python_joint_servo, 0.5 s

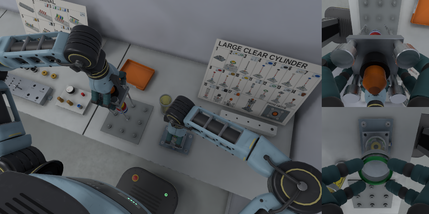R joints 107 29 -110 113 -81 74 73, 399 -63 157, 0 0 -100, -99 -11 0, 29, tips 19 -22 109, 19 23 109, -19 23 109, -19 -22 109. L joints 123 49 -93 117 -61 99 75, 373 156 347, 0 0 -100, 99 11 0, 69, tips 18 42 131, 19 -43 131, -19 -43 131, -19 42 131. Torso joints 709. Base. Camera 212 -122 886, 32 21 -93, 45 -89 -5
right.servo_j([1.860, 0.514, -1.923, 1.970, -1.417, 1.284, 1.281])
right.gripper.move(0.029)
right.move_thumb(0.019, -0.022, 0.109)
right.move_index(0.019, 0.023, 0.109)
right.move_middle(-0.019, 0.023, 0.109)
right.move_ring(-0.019, -0.022, 0.109)
left.servo_j([2.149, 0.861, -1.631, 2.037, -1.065, 1.732, 1.315])
left.gripper.move(0.069)
left.move_thumb(0.018, 0.042, 0.131)
left.move_index(0.019, -0.043, 0.131)
left.move_middle(-0.019, -0.043, 0.131)
left.move_ring(-0.019, 0.042, 0.131)
torso.move(0.709)
base.move(0.000, 0.000, 0.000)

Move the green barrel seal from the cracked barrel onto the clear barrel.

right.servo_j([1.850, 0.511, -1.931, 1.973, -1.430, 1.274, 1.289])
right.gripper.move(0.014)
right.move_thumb(0.019, -0.019, 0.109)
right.move_index(0.019, 0.018, 0.106)
right.move_middle(-0.019, 0.017, 0.106)
right.move_ring(-0.019, -0.017, 0.107)
left.servo_j([2.153, 0.859, -1.627, 2.032, -1.060, 1.737, 1.315])
left.gripper.move(0.054)
left.move_thumb(0.018, 0.010, 0.124)
left.move_index(0.019, 0.006, 0.115)
left.move_middle(-0.019, 0.006, 0.115)
left.move_ring(-0.019, -0.006, 0.116)
